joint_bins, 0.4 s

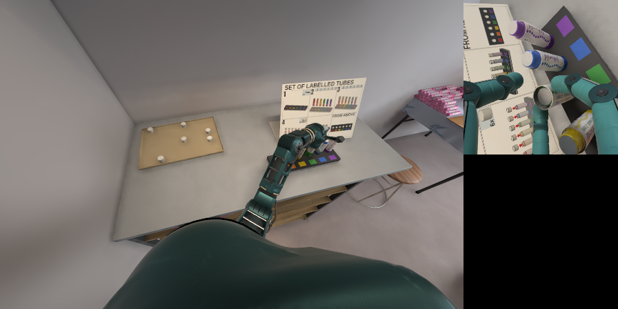R joints 49 29 99 -36 -50 -152, 412 -524 124, 17 -68 -71, -18 69 -70, 35, tips 0 -32 152, 19 11 153, -20 12 153. Torso joints 605. Base. Head -18 53. Camera 100 -23 641, 56 -19 -80, -32 -95 0

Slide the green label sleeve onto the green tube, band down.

128 124 123 123 135 135 35 128 128 128 128 128 128 128 128 128 128 128 128 128 128 128
